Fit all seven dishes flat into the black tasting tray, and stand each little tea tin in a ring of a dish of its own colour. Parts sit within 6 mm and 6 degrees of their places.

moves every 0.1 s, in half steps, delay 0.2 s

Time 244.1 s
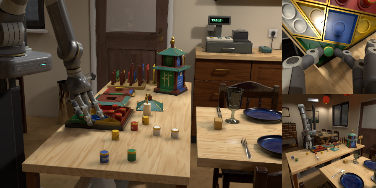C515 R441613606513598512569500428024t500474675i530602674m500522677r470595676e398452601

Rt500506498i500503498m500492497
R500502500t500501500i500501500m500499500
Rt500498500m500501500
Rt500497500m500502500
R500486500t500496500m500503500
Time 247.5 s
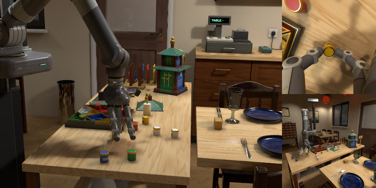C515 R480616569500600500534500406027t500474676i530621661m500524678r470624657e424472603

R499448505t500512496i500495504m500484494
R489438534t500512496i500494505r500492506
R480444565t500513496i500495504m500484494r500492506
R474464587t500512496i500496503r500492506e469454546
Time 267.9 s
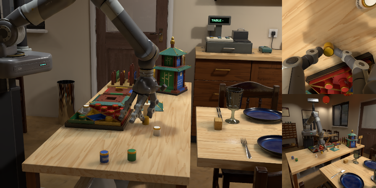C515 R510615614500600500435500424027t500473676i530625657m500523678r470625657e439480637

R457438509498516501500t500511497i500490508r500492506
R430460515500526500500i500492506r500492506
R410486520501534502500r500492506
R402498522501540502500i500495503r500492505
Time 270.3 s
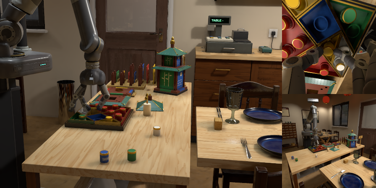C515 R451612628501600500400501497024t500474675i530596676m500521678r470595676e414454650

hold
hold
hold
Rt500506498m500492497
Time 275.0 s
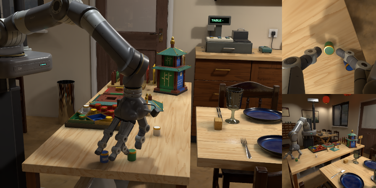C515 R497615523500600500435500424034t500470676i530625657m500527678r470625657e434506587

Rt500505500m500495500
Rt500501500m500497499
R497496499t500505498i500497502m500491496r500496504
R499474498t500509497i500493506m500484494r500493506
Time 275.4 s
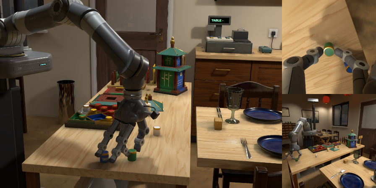C515 R497616523500600500435500424026t500474676i530625657m500524679r470625657e434506587

R498448504t500511496i500493506m500483494r500493506
R487434521t500512496i500492506m500483494r500492506
R473438541i500492506r500492506
R456462560i500492506r500492506
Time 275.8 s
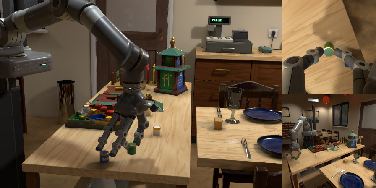C515 R496607525500600500435500424024t500474676i530617663m500522677r470617663e433497590

R444486576i500492505r500492505
R442498584i500492505r500492505e470420545
R440498585i500492505r500492505
R439498586i500492505r500492505
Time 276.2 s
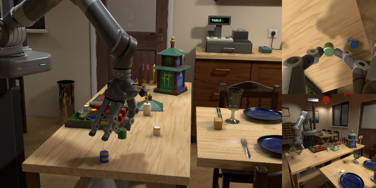C515 R485602541501600500435500424024t500474676i530607670m500522677r470607670e427478600

R439498586i500493504r500493504
R439500586
R439500586
R439498586
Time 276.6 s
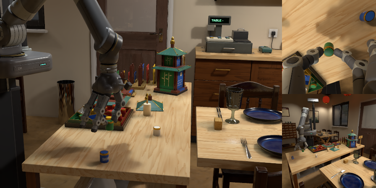C515 R472602561501600500435500424024t500474676i530599675m500522677r470599675e420464610

R439498586i500498501r500498501
R440500585
R440500585
R440498585
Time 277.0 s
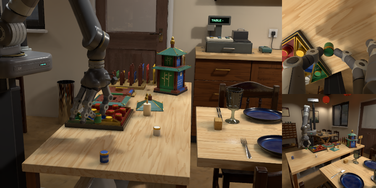C515 R459601580501600500435500424024t500474676i530598675m500522677r470598675e412454620

R439498586
R439498586
R440500585
R444506579
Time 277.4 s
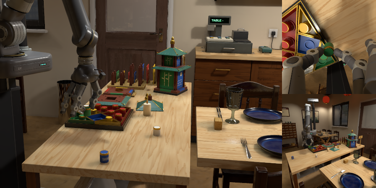C515 R445601600500600500435500424024t500474676i530597676m500522677r470597676e404447629

R449514571
R469528546
R489540518
R498532501
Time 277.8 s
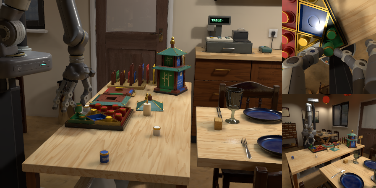C515 R435604615500600500435500424024t500474676i530597676m500522677r470597676e401445634

R499512498500498500500
hold
R500498500500500500500
hold
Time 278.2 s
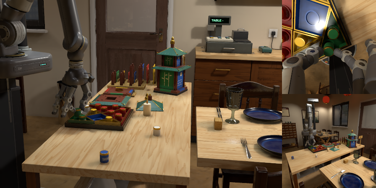C515 R435609615500600500436500423024t500474676i530597676m500522677r470597676e404447633

R502506499
R500512500502500499500
R501516502
R500516500
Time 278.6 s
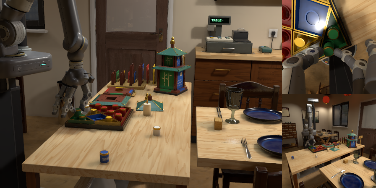C515 R435610615500600500436500423024t500474676i530597676m500522677r470597676e406448632

R500512500
R500508500
hold
hold
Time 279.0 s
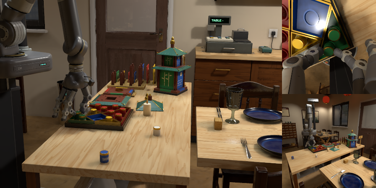C515 R435613615500600501436501423024t500474676i530597676m500522677r470597676e408450630

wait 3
R499500498
hold
hold
R498500501m500484495
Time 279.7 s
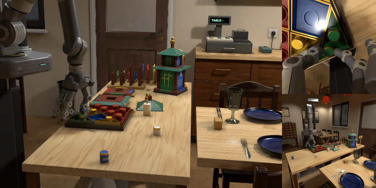C515 R435613615500600501436501423024t500474676i530597676m500522677r470597676e408450630

hold
Rt500510497m500487496
Rt500503499m500495499
R500502500t500499500m500500499
Rt500498500m500502499
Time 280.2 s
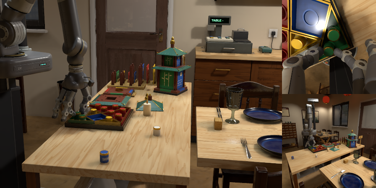C515 R435613615500600501436501423024t500475676i530597676m500522678r470597676e408450630

R500498500t500496500m500502499
R500476500t500496500m500503500
R501452495t500491500i500512493m500509500r500512493
R513448467t500493500i500520488m500508501r500520488
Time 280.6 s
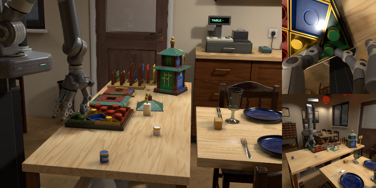C515 R435612615500600501436501423030t500472676i530597676m500525677r470597676e406448631

R528460433t500495500i500520487r500520487
R539478411i500513490r500513490
R540492405i500506495r500506495
R540500405i500508493m500501500r500508493e528522452
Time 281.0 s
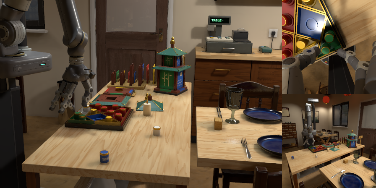C515 R439602605501600501436501423044t500465676i530616664m500532678r470616664e402446629

R542502404i500510491r500510491e528526452
R542500404i500508493e528528456
R540500405i500505496r500505496e526528457
R540500405i500505496r500505496e527530455
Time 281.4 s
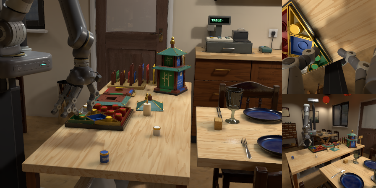C515 R448602583500600501436501423045t500464676i530620661m500533678r470620661e408452619

R540500405i500502498e525534456
R542500404r500501499e525536456
R542500404497500499500r500501499e525540456
R540500405
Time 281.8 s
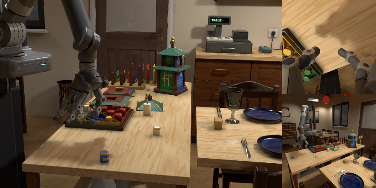C515 R457602562500600501436501423046t500464676i530624658m500533678r470624658e414460608

R540500405r500502498
R540498405
R541500407
R539506411
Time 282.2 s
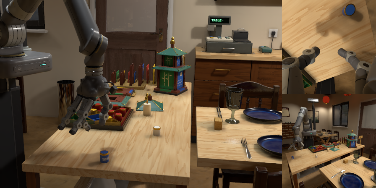C515 R465602540500600501436500423046t500464676i530623659m500533678r470623659e419470597

R535514420r500503497
R524528445
R512536472
R506526490
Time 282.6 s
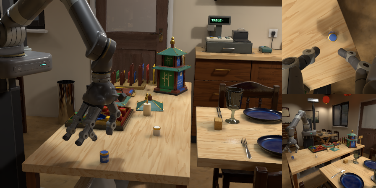C515 R473604522500600501436500423046t500464676i530623659m500533678r470623659e423484587

hold
R498500501
hold
hold
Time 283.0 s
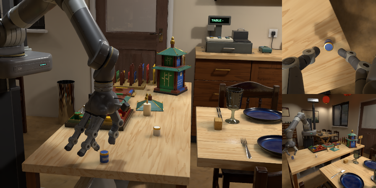C515 R474609519500600500436500423046t500464676i530623659m500533678r470622659e424487586

hold
R500514500t500505500i500502498m500495500r500502498
R500528500
R502532499m500495500
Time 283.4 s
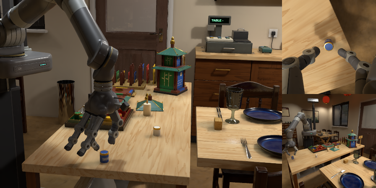C515 R474609519500600500436500423046t500464676i530623659m500533678r470622659e424487586

R502526499t500505500m500495500
R498518501t500505500m500495500
R498510501t500505500m500495500
Rt500505500m500495500
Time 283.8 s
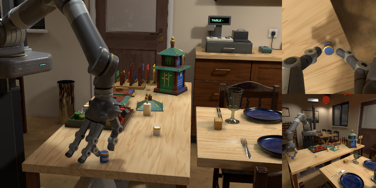C515 R474616519500600500436500423034t500470676i530622659m500527678r470621660e425491584

Rt500505500m500495500
Rt500501500m500497499
R500496500t500505498i500500499m500490496r500501499
R500472500t500509497i500496503m500484494r500497503
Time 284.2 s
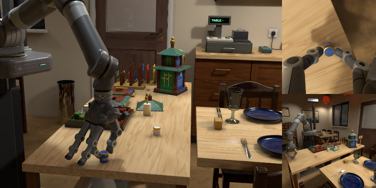C515 R474616519500600500436500423026t500474676i530622659m500524679r470621660e425491584

R500448507t500511496i500493506m500483494r500493506
R493438536t500512496i500493505m500483494r500492506
R486442568i500495504r500492506
R483462591i500496503r500493505
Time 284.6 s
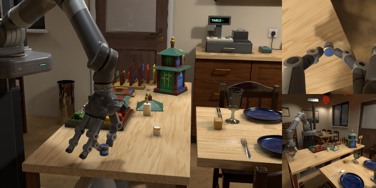C515 R474607523501600500436500423024t500475676i530614666m500522678r470615665e423483588

R480484602i500494504r500493504
R479498604i500497502
R480500606r500496502
R478500607i500499501r500494503
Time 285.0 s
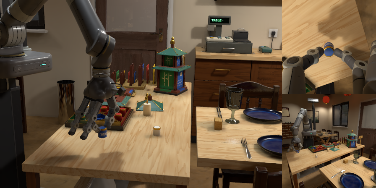C515 R470602544501600499436500423024t500475676i530607671m500522678r470606671e420469602

R477500605501500502500i500498501r500493504
R479500604
R479500604i500499500r500495503
R479500604i500498501
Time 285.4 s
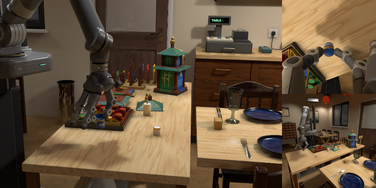C515 R465602568500600499436500423024t500475676i530605672m500522678r470600674e417460614

R479500604i500497502r500498501
R479500604i500495502e479474544
R479500604
R479504600
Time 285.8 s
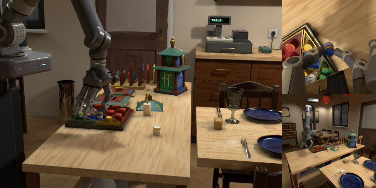C515 R461602592500600499436500423024t500475676i530603673m500522678r470597676e413453626

R483512591i500496502
R489528562i500495502
R494536529
R496526509
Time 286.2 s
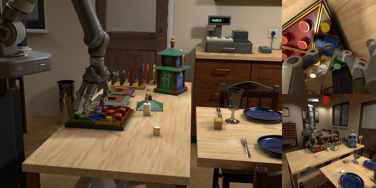C515 R458605611500600499436500423024t500475676i530597675m500522678r470597676e412452635

hold
hold
hold
R502506499
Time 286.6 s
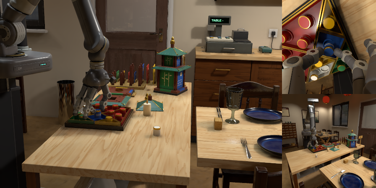C515 R457609612500600500436500423024t500475676i530595676m500522678r470597676e414453634

R503514501
R500516500
R500516500
R500512500
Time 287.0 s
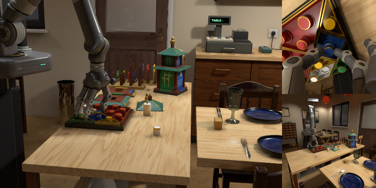C515 R457611612500600500436500423024t500475676i530595676m500522678r470597676e416455634

R500508500
hold
hold
hold
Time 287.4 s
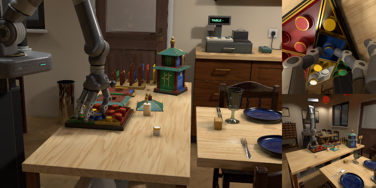C515 R457613612500600500436500423024t500475676i530595676m500522678r470597676e418456633

Rt500506498m500491497
R500502500t500499500m500499500
Rt500498500m500501500
R500496500t500497500m500502500
R500472500t500497500m500504500
R507450496500502500500t500492500i500509496m500509500r500508496
